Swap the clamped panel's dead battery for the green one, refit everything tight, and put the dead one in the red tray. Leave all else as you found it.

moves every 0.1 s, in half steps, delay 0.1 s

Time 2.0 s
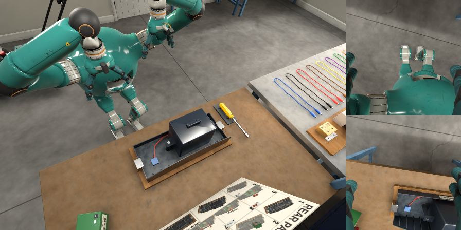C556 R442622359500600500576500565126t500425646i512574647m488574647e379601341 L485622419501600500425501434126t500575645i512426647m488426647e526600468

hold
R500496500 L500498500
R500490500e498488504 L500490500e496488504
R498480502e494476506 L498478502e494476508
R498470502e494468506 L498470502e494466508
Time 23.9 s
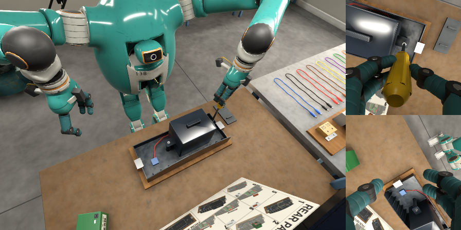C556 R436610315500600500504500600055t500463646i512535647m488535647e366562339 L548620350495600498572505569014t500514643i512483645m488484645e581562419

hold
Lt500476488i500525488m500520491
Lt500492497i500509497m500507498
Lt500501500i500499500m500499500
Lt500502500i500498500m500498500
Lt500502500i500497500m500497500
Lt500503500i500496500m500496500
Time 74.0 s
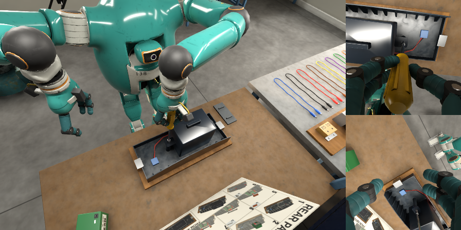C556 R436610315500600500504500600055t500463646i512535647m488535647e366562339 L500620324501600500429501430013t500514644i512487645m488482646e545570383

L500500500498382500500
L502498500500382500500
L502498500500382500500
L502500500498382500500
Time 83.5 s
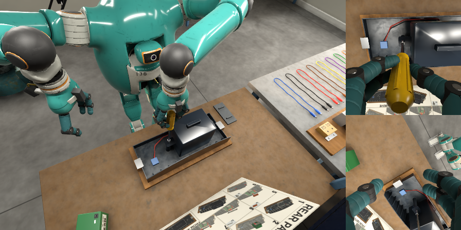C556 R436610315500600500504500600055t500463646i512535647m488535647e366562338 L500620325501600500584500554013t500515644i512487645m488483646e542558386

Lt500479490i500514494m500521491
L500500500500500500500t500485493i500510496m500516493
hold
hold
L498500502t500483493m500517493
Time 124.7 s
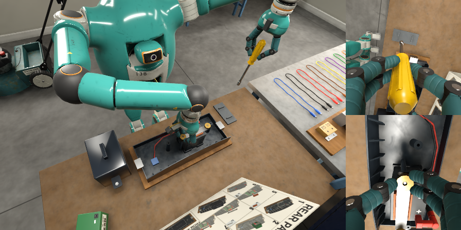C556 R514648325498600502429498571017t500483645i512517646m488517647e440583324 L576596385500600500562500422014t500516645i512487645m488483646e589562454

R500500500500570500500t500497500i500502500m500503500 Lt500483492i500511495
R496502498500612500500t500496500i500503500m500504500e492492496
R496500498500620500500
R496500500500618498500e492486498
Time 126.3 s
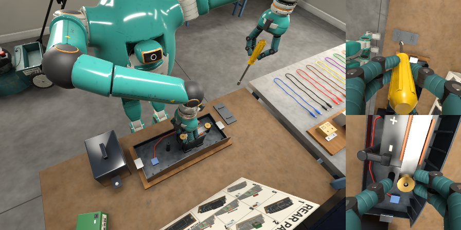C556 R513648326501600498553497415028t500476645i512522646m488522647e440571326 L576596385500600500562500422014t500516645i512488645m488484646e589562454

R504500500500620500500
R504500500500618500500e514480514
R504498500500618498500
R504500498498620500500
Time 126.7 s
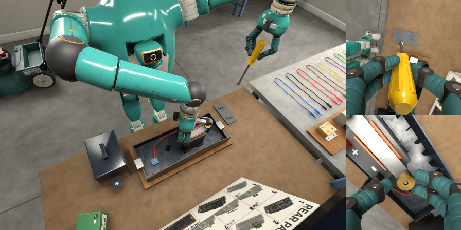C556 R514648326500600498466498406028t500477645i512522646m488522647e443566329 L576596385500600500562500421014t500516645i512488645m488484646e589562454

R502502496500620500500t500504500i500496500m500495500e514482514
R502500498500618500500i500495500
R502498498500612500500t500505500m500495500
R500500498500570500500t500505500i500495500m500495500
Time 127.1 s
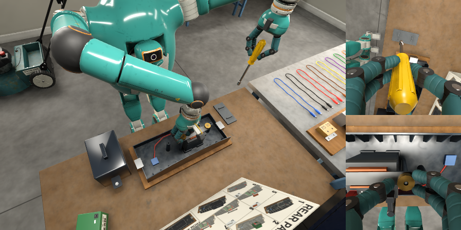C556 R515648325498600499406498467021t500480645i512519647m488518647e446563331 L576596385500600500562500422014t500516645i512488645m488484646e589562454

Rt500503499i500497499m500496499
Rt500513494i500490496m500489495
Rt500514493i500489495m500488494
R500498502500492500500t500512495i500490496m500490496
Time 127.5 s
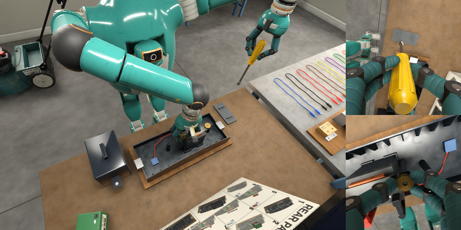C556 R514649325497600500403497476014t500484644i512516646m488516646e446563332 L576596385500600500562500421014t500516645i512488645m488484646e589562454

R500498504500450500500t500514494i500489496m500488496e498500498
R500498504500406500500t500516493i500487495m500487495
R500498504500386500500t500518492i500485494m500485494
R498496504500380500500t500519490i500483493m500483493e486514488
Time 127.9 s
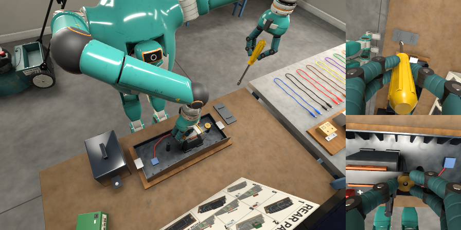C556 R514649326498600498432497427013t500485644i512516646m488515646e445565330 L576596385500600500562500422014t500516645i512488645m488484646e590562454

R498498504500380500500t500521489i500482492m500481492
R498498504500380500500t500522488i500481492
R498496502502382500500t500521489e486514488
R498498502502380500500
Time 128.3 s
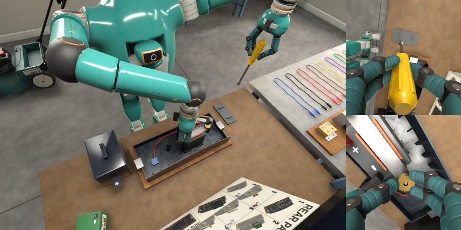C556 R514649326500600497515497401012t500486643i512516645m488515646e442569327 L576596385500600500562500421014t500516645i512488645m488484646e589562454

R498498502500380500500i500482492
R498496500500382500500e488516492
R500496500502382500500
R500498500502382500500
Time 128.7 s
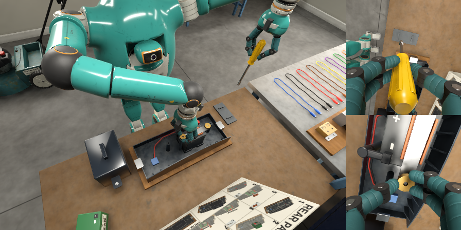C556 R513648325502600499587497450012t500486644i512515645m488515646e439573325 L576596385500600500562500421014t500516645i512488645m488484646e589561454

R500498500500380500500e496516492
R502496500500380500500
R502496500500380500500
R502496500500382500500e502514498
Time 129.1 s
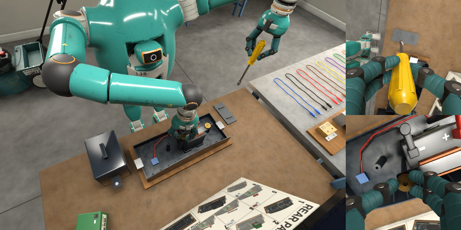C556 R513648325503600501593497537012t500485644i512515645m488515646e437577323 L576596385500600500562500422014t500516645i512488645m488484646e590562454

R504496502500380502500
R504498502500380502500e508512502
R504498502500380500500
R504496502500382500500
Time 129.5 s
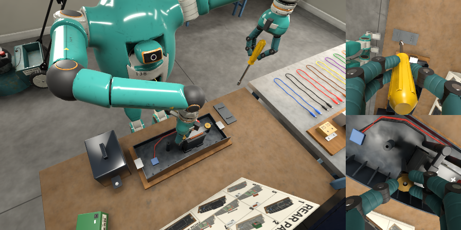C556 R513648324501600502528498596012t500485644i512515645m488515646e439580323 L576596385500600500562500422014t500516645i512488645m488484646e589562454

R504496502500382500500t500521489i500484493e508508502
R504498504500380500500t500516492i500488495m500487494
R504496504500380502500t500505498i500496499m500495499
R504496504500398502500t500499500i500501500m500501500e508504502
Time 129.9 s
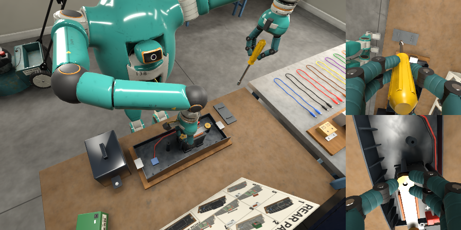C556 R514648324498600502443498582013t500484644i512515645m488515646e440583323 L576596385500600500562500422014t500516645i512488645m488484646e589562454

R502498502500480500500t500498500i500502500m500502500
R500498500500570500500t500497500i500503500m500504500
R496498500500610500500t500497500e492488500
R496500500500620500500i500501499
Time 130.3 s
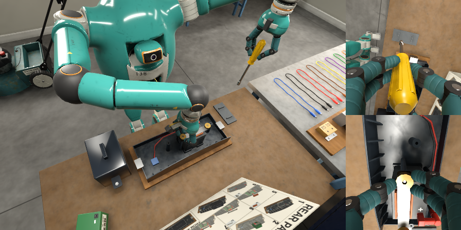C556 R514648325499600502467498594020t500481644i512519646m488518646e440582323 L576596385500600500562500422014t500516645i512488645m488484646e589562454

R496502500500620500500
R496504500500620500500i500501500m500502500e492486498
R496500500500618500500m500502500
R496498502500618500500
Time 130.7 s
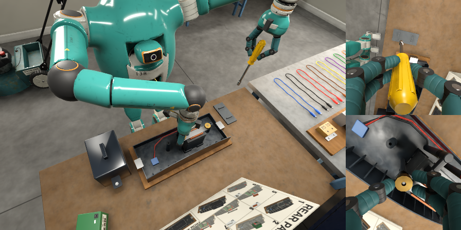C556 R513648325501600502554497584023t500480644i512520645m488520646e438579323 L576596385500600500562500422014t500516645i512488645m488484646e590562453

R498498504500620500500t500499500e496482502
R498498504500620500500t500498501i500501501m500501500
R500500502500620500500t500497501i500502501m500501500e500480506
R500500502500620500500m500502500
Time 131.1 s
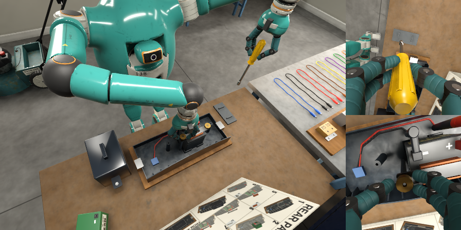C556 R513648325502600500599498510025t500478645i512521646m488521646e438575324 L576596385500600500562500422014t500516645i512488645m488484646e590562454

R502500504500618500500
R502502504500618500500i500501500e508480508
R502498502498618500500
R502498502498620500500
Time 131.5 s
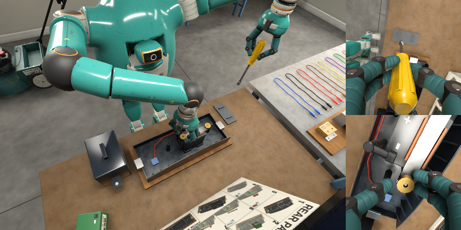C556 R513648326501600498570498429028t500477645i512522646m488523646e440571326 L576596385500600500562500422014t500516645i512488645m488484646e589562453

R502500502500620498500e510482510
R502500500500620498500
R502498498500618500500e514480514
R504500498500618500500
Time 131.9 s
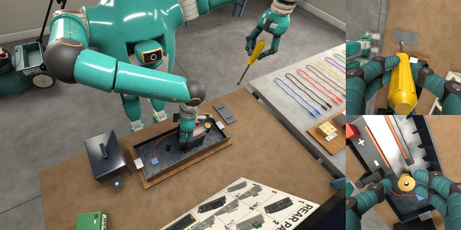C556 R514648326500600497487497401028t500477645i512522646m488523646e443567328 L576596385500600500562500422014t500516645i512488645m488484646e589562454

R504498498500618500500
R502500498500620500500t500503500i500496500m500496500e514482512
R502500498500620500500t500504500i500495500
R502500498498612500500m500496500
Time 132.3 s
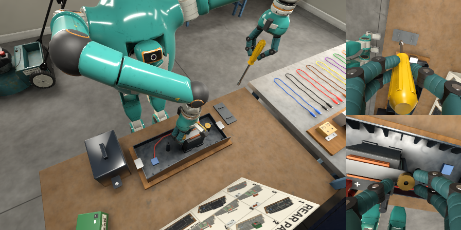C556 R515648326498600499414498448024t500479645i512520647m488520646e446564331 L576596385500600500562500422014t500516645i512488645m488484646e590562453

R500498498498568500500t500504500i500501500m500496500
R500498500500524500500t500501500i500499500m500499500
R500500500t500508497i500492498m500493498
Rt500520490i500481493m500483493
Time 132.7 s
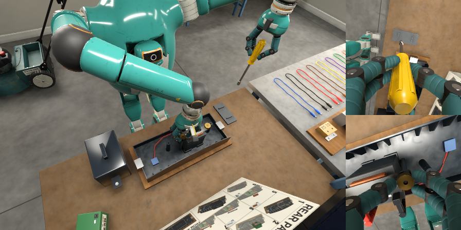C556 R514648325497600499403497477018t500483645i512518647m488518646e446563331 L576596385500600500562500422014t500516645i512488645m488484646e590562454

R500500500500490500500t500522489i500481492m500482492
R500500502500450500500t500518491i500483493m500485494e496502498
R498500502500406500500t500518492i500483493m500485494
R498500504500384500500t500518491e488514490
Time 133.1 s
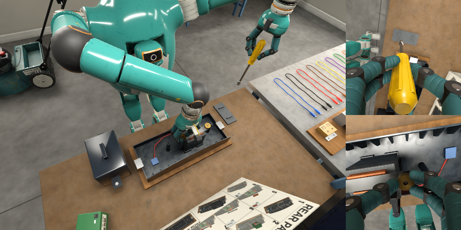C556 R514648326498600498418497444013t500486643i512516646m488516645e445564330 L576596385500600500562500421014t500516645i512488645m488484646e589562454

R498500502500380500500t500520490i500481492m500483493
R498500502500380500500t500523488i500478490m500481492
R498502502500382500500t500524487i500476489m500478490e488516488
R498506504502382502500t500518490i500481491m500481491
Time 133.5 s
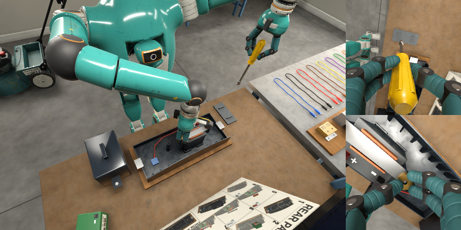C556 R514647326500600497493497400005t500491641i512513645m488514645e442567328 L576596385500600500562500421014t500516645i512488645m488484646e589562454

R498506502502382502500t500516491i500482492m500482492
R498506502500380500500t500515492i500484493m500484493e488518488
R498506502500380500500t500514493i500485493
R498506502500380502500m500485494
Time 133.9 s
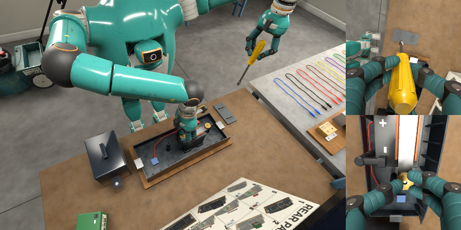C556 R513647325502600498573497432005t500491641i512513645m488514645e439571325 L576596385500600500562500422014t500516645i512488645m488484646e589562453

R498506500500380502500t500513494i500486494m500486494e494518492
R500506500502382500500t500512494
R500506500502380500500i500487494m500487494
R500506500500380500500t500511495m500488495e500518496
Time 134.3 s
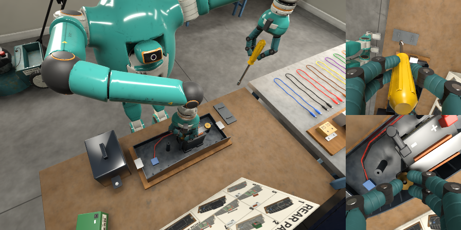C556 R513647325503600501599497515005t500491641i512513645m488514645e438576324 L576596385500600500562500422014t500516645i512488645m488484646e590562454

R500506500500380500500i500488495
R502506500500380500500
R502506500500380502500t500510495i500489495m500489495e506516500
R502506500500380502500
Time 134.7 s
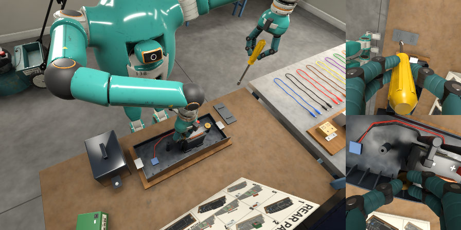C556 R513647325501600502549498587005t500490642i512513645m488513645e438579323 L576596385500600500562500422014t500516645i512488645m488484646e589562454

R504506500502382500500t500509496i500490496m500490496 Lt500482492i500511495m500518492
R504506500502382500500e508512500
R504506502500380500500m500491496
R504506502500380500500t500504499i500495498m500495498
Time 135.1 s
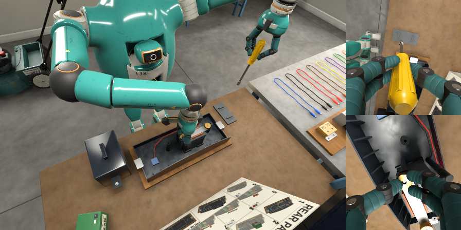C556 R514647324499600502463498593005t500490642i512513645m488513645e440581323 L576596385500600500562500421014t500516645i512488645m488484646e589562453

R504506502500396500500t500494502i500503500m500503500e508508502
R502508502500480500500t500487504i500509502m500508502
R500508500500570500500t500485504i500510502m500509502
R498508498502612500500t500483505i500510502m500508502e496494500
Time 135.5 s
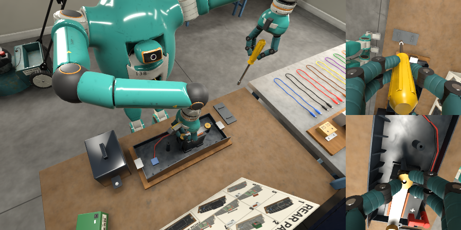C556 R514647325499600501447499585016t500486643i512519646m488519646e440582323 L576596385500600500562500422014t500516645i512488645m488484646e589562454

R496508498502620500500t500484504i500505501m500504501e494490498
R498500500500622500500t500494501i500501500m500501500e494486500
R496502502500620500500t500501500
R496498502500618500500t500504499
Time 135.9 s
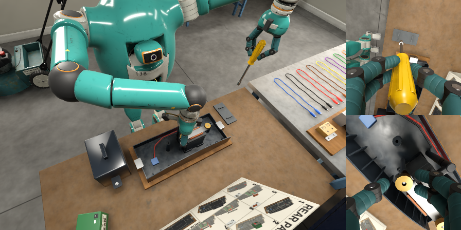C556 R513648325501600502534498594033t500472646i512523647m488522647e439580323 L576596385500600500562500422014t500516645i512488645m488484646e589562454

R496500502500620500500t500504499e496484502
R498500502500620500500
R500500502500620500500e498482504
R500502504500620500500
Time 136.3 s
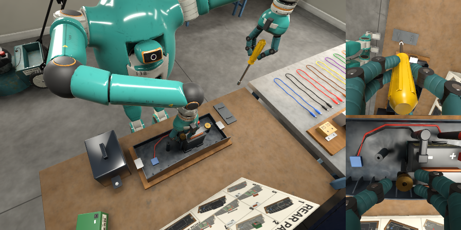C556 R513648325502600500595498532029t500476645i512523647m488522647e438576324 L576596385500600500562500422014t500516645i512488645m488484646e589562454

R500500504500618498500e502480504
R500500504500618498500
R500500502500618500500
R502500502500618500500e510482510
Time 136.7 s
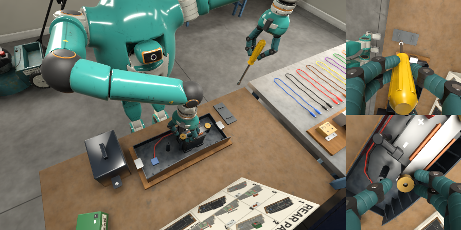C556 R513648326502600498584497446029t500476645i512523647m488522647e439573325 L576596385500600500562500422014t500516645i512488645m488484646e589562454

R504502502500620500500
R504500502500620498500e512480512
R502502500500620498500
R504498500500620500500e514480512
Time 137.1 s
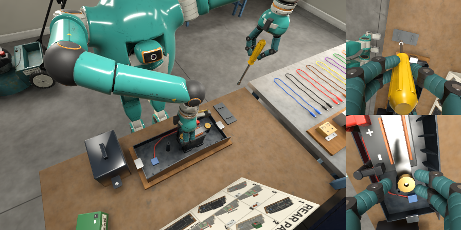C556 R514648326501600497510497401029t500476645i512523647m488522647e441569327 L576596385500600500562500422014t500516645i512488645m488484646e589562454

R502500500500618500500
R502500498500618500500
R502498496500618500500t500503500i500495500m500496500e512482514
R502500496500618500500t500504500m500495500
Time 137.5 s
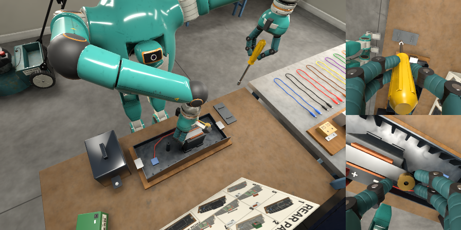C556 R514648326498600498428498430028t500477645i512522647m488522647e445565330 L576596385500600500562500422014t500516645i512488645m488484646e589562454

R502500498500612500500t500504500i500495500m500495500
R500502498500570500500t500504500i500495500m500495500
R500500500500524500500t500502501i500499500m500499500
Rt500508497i500493497m500493497
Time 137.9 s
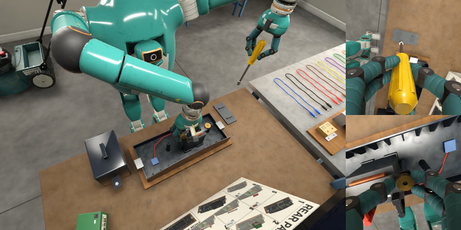C556 R514648325497600500403497477019t500481645i512517647m488518647e446564331 L576596385500600500562500422014t500516645i512488645m488484646e589562454

Rt500517492i500486494m500485494
Rt500518491i500485493m500484493
Rt500517492i500485494m500484494
Rt500519491i500483493m500483493
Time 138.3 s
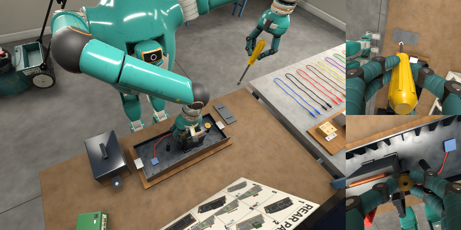C556 R514648325497600500403497477014t500485644i512516646m488516646e446564331 L576596385500600500562500421014t500516645i512488645m488484646e589562454

Rt500521489i500482492m500481492
R502496502i500481492
Rt500523488i500480492m500480492
Rt500523488i500479491
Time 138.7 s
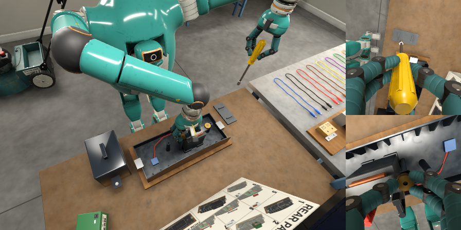C556 R514648325497600500403497476013t500485644i512515646m488515646e446564331 L576596385500600500562500421014t500516645i512488645m488484646e589562454

Rm500480491
R502498502500476500500e500496502
R502498504500430500500t500521490i500480492m500481492
R500498504500398500500
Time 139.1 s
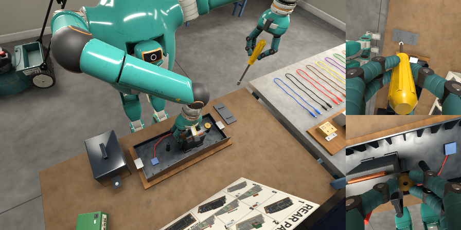C556 R514648325497600499411497455013t500485644i512516646m488515646e446564331 L576596385500600500562500422014t500516645i512488645m488484646e589562454

R500498504500388500500t500520490i500481492m500482492e488512490
R500498504500388500500t500519491
R500498504500388500500i500482492m500482493
R500498504502386500500m500483493e486514488
